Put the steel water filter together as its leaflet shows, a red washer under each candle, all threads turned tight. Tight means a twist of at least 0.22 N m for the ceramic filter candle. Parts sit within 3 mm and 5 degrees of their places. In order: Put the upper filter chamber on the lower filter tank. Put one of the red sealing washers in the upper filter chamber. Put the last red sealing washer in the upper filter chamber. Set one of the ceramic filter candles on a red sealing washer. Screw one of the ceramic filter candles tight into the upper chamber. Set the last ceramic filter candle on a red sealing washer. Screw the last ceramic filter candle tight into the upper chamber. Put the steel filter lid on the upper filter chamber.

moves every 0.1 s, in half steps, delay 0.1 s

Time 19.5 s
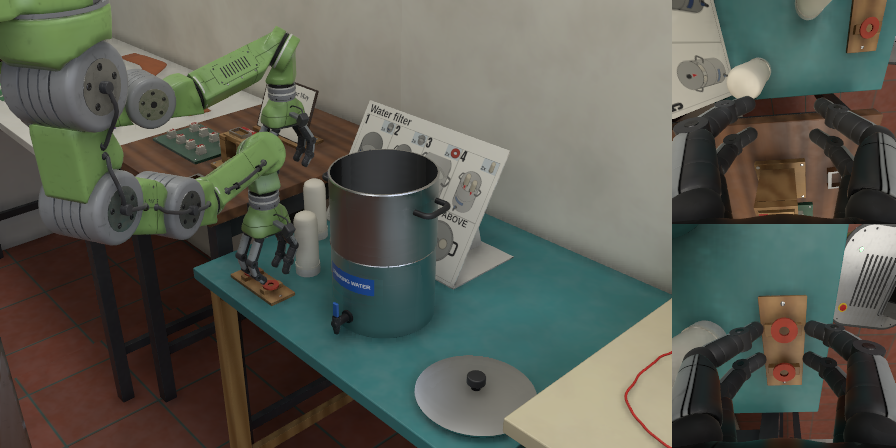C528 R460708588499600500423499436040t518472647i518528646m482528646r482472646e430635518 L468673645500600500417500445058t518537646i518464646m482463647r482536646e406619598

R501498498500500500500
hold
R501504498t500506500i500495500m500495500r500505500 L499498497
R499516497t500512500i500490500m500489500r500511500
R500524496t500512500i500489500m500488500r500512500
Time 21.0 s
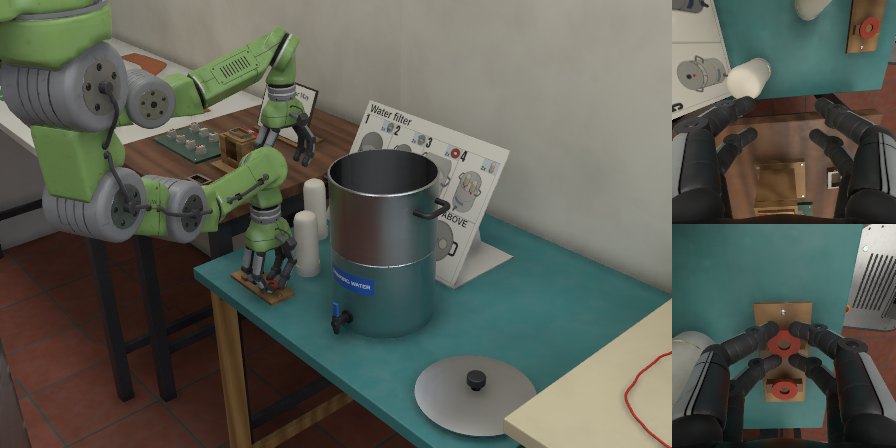C528 R461715587499600500423499436009t519488646i518513645m482512645r482490645e430636518 L468673644500600500417500445058t518537646i518464646m482463647r482536646e406619598

R499484497i500497499
R498468499m500496499
R501444498t500502499i500498499m500497499r500502499
R503418497
R508400497
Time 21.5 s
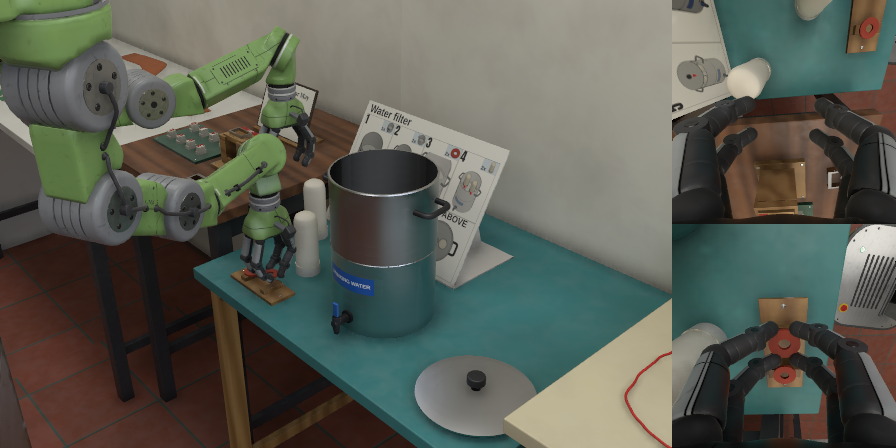C528 R461706587500600500423500436010t519487646i518513646m482513646r482489646e430635517 L468673644500600500417500445058t518537646i518464646m482463647r482536646e406619598

R514390498498498499500
R521388498498496499500t499503499i500496499m500495499r500503499
R523388497499494502500t499504499m500494498r500504499e518442515 Le502502501
R527390499499494502500i500495499
R529390498i500496499m500495498r500503499
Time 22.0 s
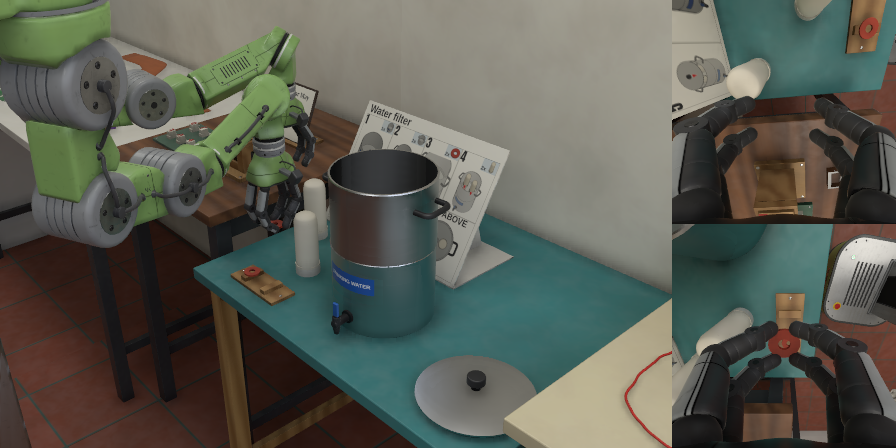C528 R466677587500600501425500433010t519487646i518513646m482512646r482489646e431625517 L468673644500600500417500445058t518537646i518464646m482463647r482536646e406619598

R533392495498496499500t500503499i500497499m500496499r500502499
R537390495498496499500t500502499i500498499m500497499r500501499
R545396492497496501500t500501500i500499500m500498500
R556400488499496502500m500499500r500500501
R566412484500496500500t499501500i500500499
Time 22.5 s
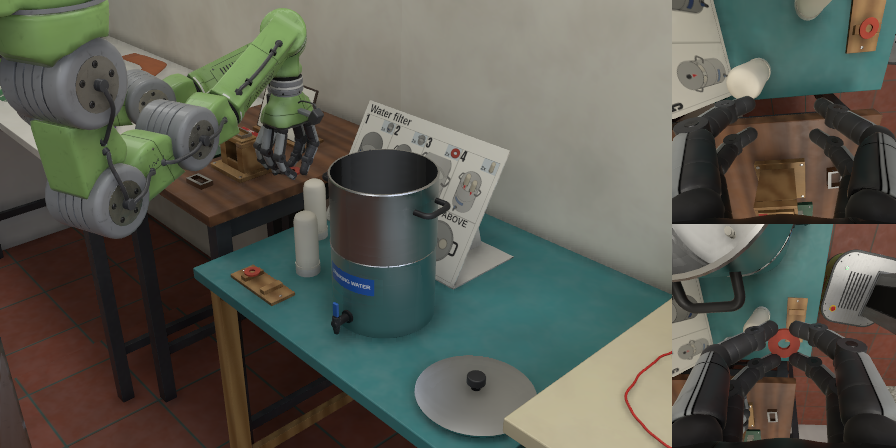C528 R477649586500600500428500431011t519487647i518513646m482513646r482489645e437607522 L468673644500600500417500445058t518537646i518464646m482463647r482536646e406619598

R579428476i500500499
R591448469498496499500
R597472465t500501499r500500499
R600496464m500499499
R593522463i500500501
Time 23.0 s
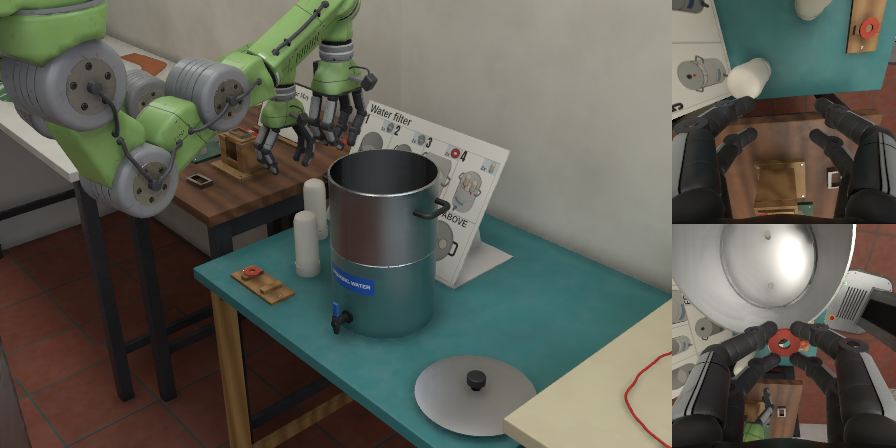C528 R500635580499600499430499429012t519486647i518514646m482513647r482488646e450592524 L468673644500600500417500445058t518537646i518464646m482463647r482536646e406619598

R568554471
R530586487t499503499i500496499m500495498r500503499
R501606498t499505499i500493498m500493498r500506499
R490612502
R489606504t500504499i500495499r500504499
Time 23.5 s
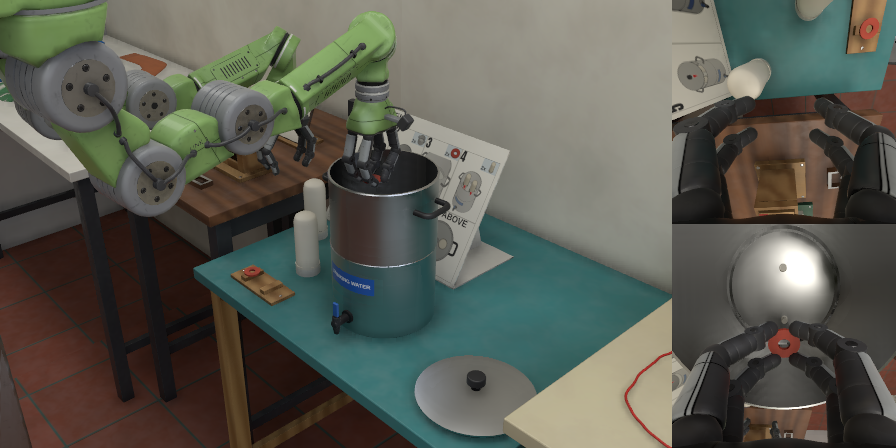C528 R512654576499600499430498429009t519487646i518513646m482512646r482489646e458602523 L468673644500600500417500445058t518537646i518464646m482463647r482536646e406619598

R492592503t500502499i500497499m500496499r500502499
R493576501i500498499m500498499r500501499
R493556501t499501499i500499499r500500499
R494534499m500499500
R496512498
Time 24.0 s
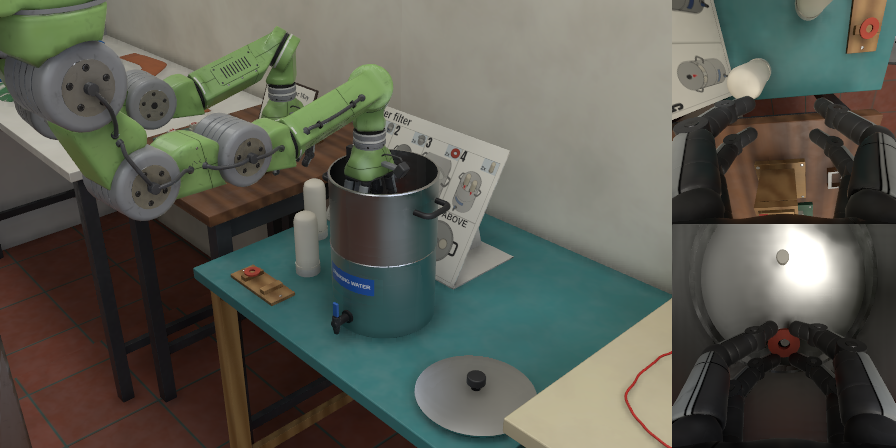C528 R511675577499600499430499429010t519487646i518513646m482512646r482488646e456614523 L468673644500600500417500445058t518537646i518464646m482463647r482536646e406619598

R496502498t500501500i500499500m500499500
Rm500498499
hold
R498500499i500499500
R496500500503500499500m500499500r500500501
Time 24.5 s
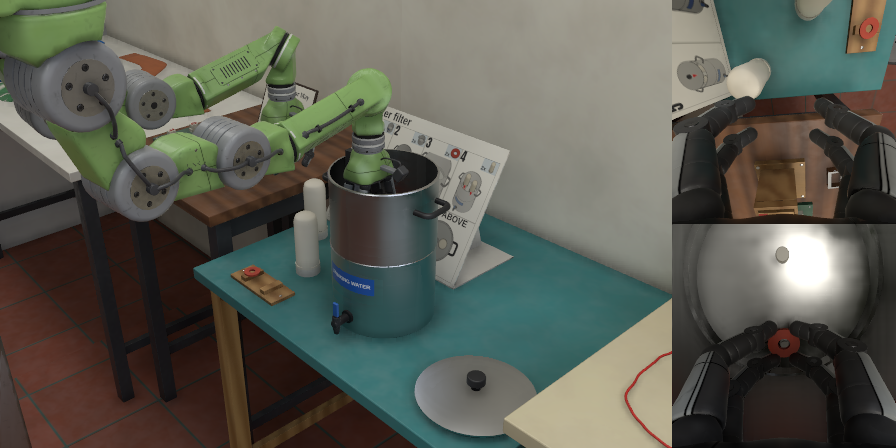C528 R511676577500600499430499429011t519486647i518513646m482513646r482488646e456615523 L468673644500600500417500445058t518537646i518464646m482463647r482536646e406619598

R495500502
R493500501
R494502499
R496504498
R499508497i500500499
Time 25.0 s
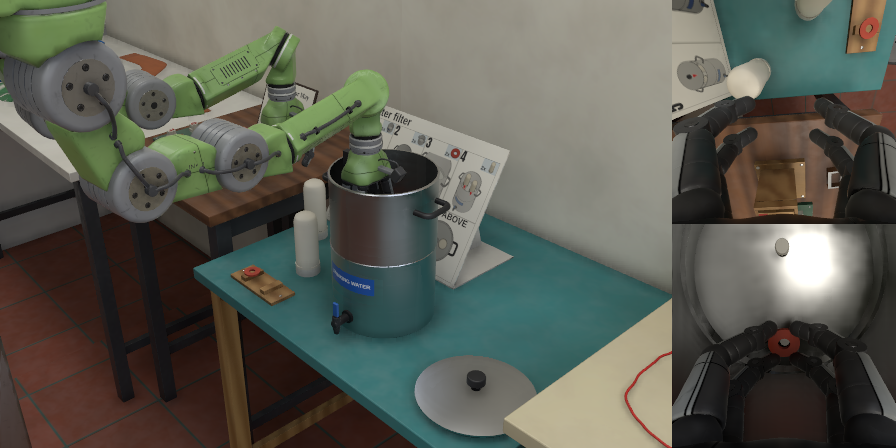C528 R510676578500600500430500429011t519486647i518513646m482513647r482488647e455616522 L468673644500600500417500445058t518537646i518464646m482463647r482536646e406619598

R499510497
R499514497
R499518497i500500501m500499500
R499514497
hold
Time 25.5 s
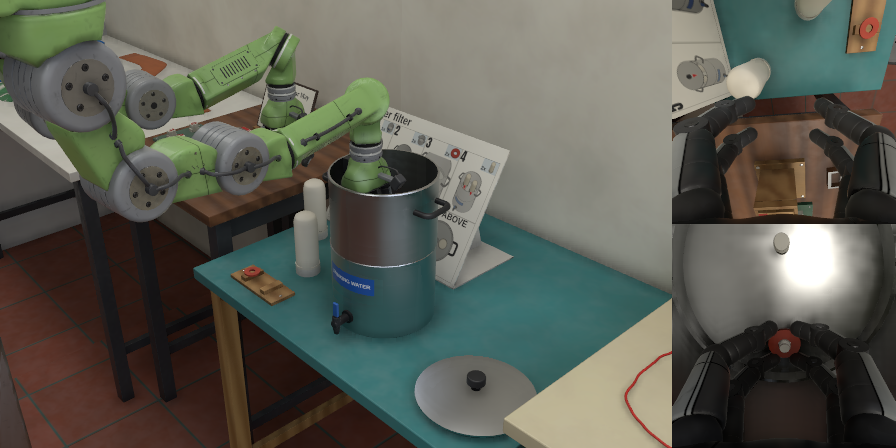C528 R510680578500600500430500429012t519487647i518514646m482513647r482488647e455618523 L468673644500600500417500445058t518537646i518464646m482463647r482536646e406619598

Ri500499500
R499498497m500499499
hold
Rt499499500i500501500m500500499r500498500 L496496500
R499496497t499494500i500506500m500506500r500492500 L494490504502498501500
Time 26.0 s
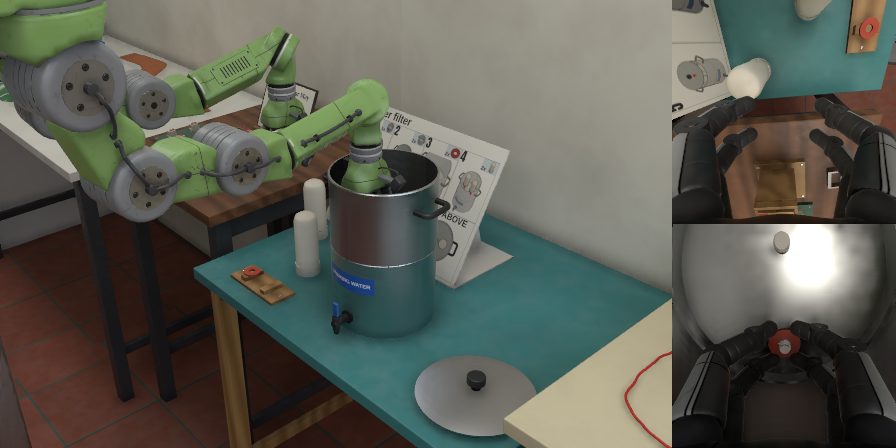C528 R510680578500600500430500429012t519487647i518514647m482514647r482488647e455618523 L468673644500600500417500445058t518537646i518464646m482463647r482536646e406619598

Rt499488500i500512500m500512500r500486500 L490486508502494501500
R499494497t500487500i500513500m500513500r500486500 L486482511500492500500
Rm500510500 L483478514500492500500
R498494499 L481474518500492500500
R498484499 L480472520500490500500
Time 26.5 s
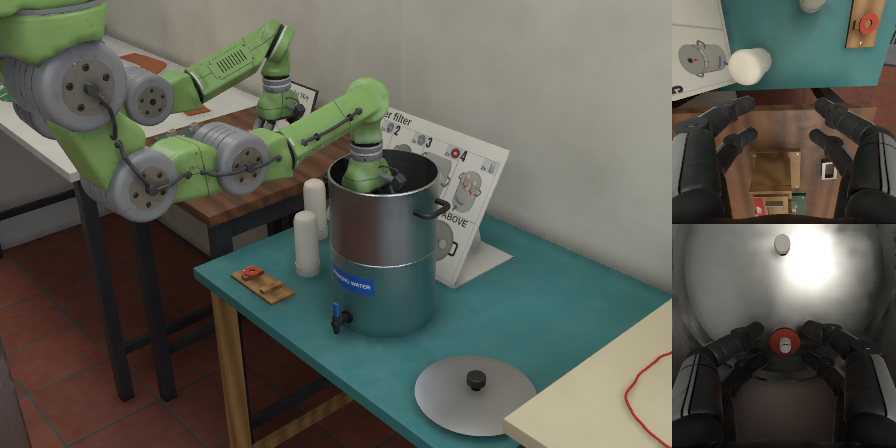C528 R510680578500600500430500429039t518473647i518527647m482527647r482473647e455618523 L465669648500600501420500440058t518537646i518464646m482463647r482536646e405618599

R499468497 L479470523500490500500
R500444496 L477468522500490500500
R501418492 L477468522500488500500
R504398491 L478470521500488500500
R507390490 L478472519500490500500
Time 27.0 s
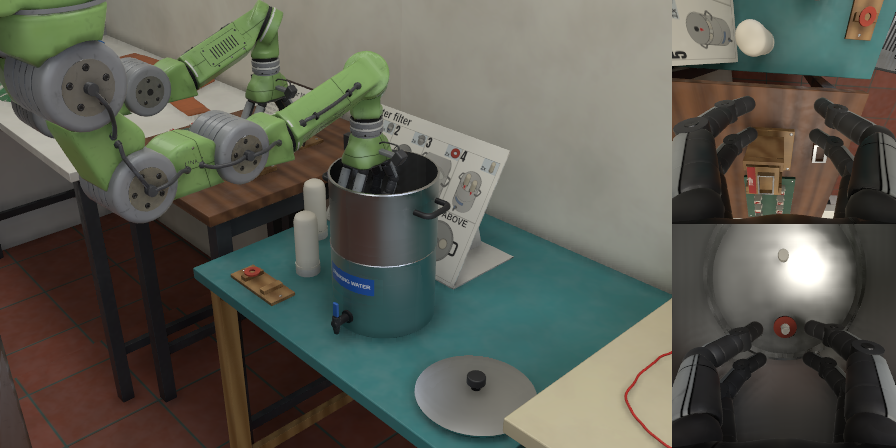C528 R511665577500600501430501429040t518472647i518528647m482528647r482472647e455613522 L459661654500600500426500432058t518537646i518464646m482463647r482536646e403614603

R507384490 L481474518500492500500
R507384490 L484476517500492500500
R483402503499498502500 L484478515502492501500
R442434527 L486482511502494501500
R409468542500498500500 L487482509500494500500
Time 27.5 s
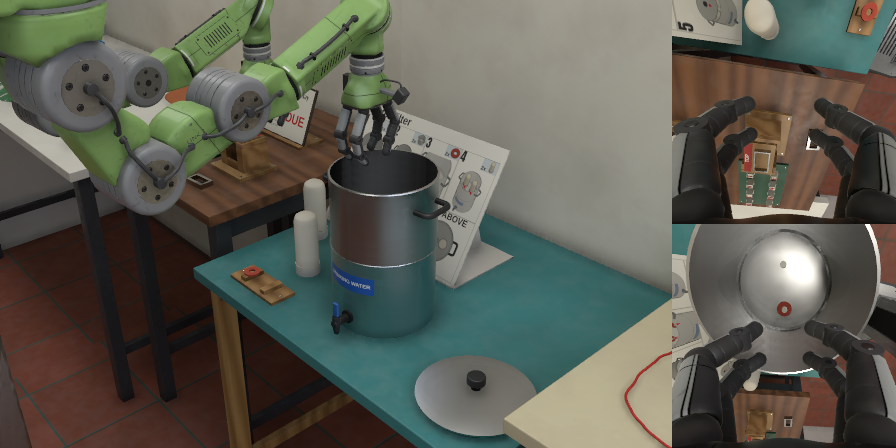C528 R509637577500600501430501428040t519472647i518528647m482528647r482472647e457596523 L455655659500600501432500427058t518537646i518464646m482463647r482536646e402611605

R396494545500498500500 L487484509500494500500
R396516545 L490486507500496500500
R403540540 L492490503
R413558533499502502500 L495494502500498500500
R420574526499504502500
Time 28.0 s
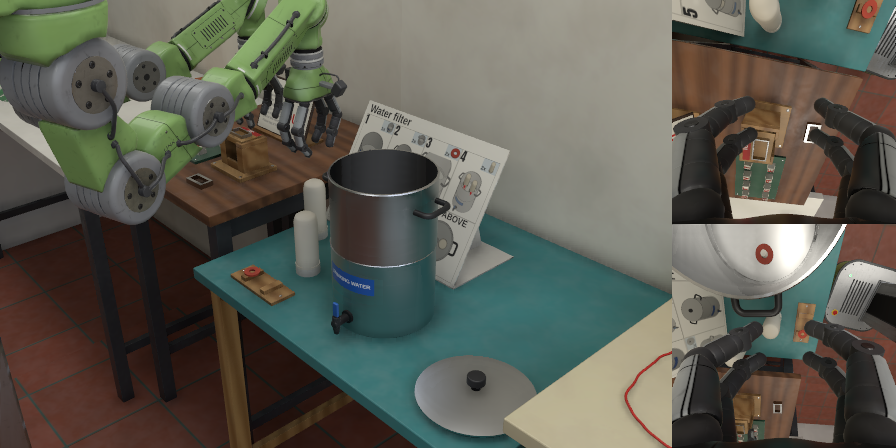C528 R483641589501600501431501428040t519472647i518528647m482528647r482472647e443600526 L452652662500600500435500424058t518537646i518464646m482463647r482536646e401609607

R428584518499504502500
R434590514501506503500
R438594511502506501500
R443596509502506501500
R448598509502506501500
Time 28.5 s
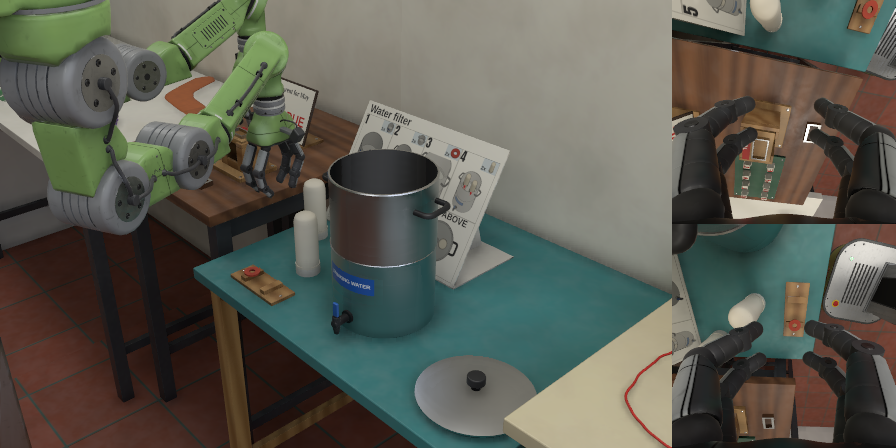C528 R464665594500600500427500431040t519472647i518528647m482528647r482472647e434617525 L452652662500600500435500424058t518537646i518464646m482463647r482536646e401609607

R452602509
R458602512501504498500
R463602514503504499500
R469596515502504501500
R478584514502504501500
